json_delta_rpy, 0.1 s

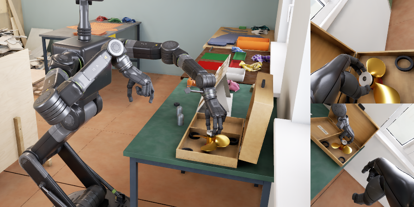R 392 -238 1081, 0 0 -100, 97 23 0, 41, tips 15 8 124, 15 85 126, 6 43 74, -10 40 66, -21 39 60. L 643 -24 899, 0 0 -100, -69 72 -1, 35, tips 15 -20 125, 24 -70 125, 6 -69 125, -10 -42 56, -22 -42 51. Base. Camera 875 -1418 1556, -32 88 -36, 94 34 2

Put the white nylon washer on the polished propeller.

{"left": {"position": {"x": 0.1, "y": 0.0, "z": -2.0}, "grip": 0.21}}
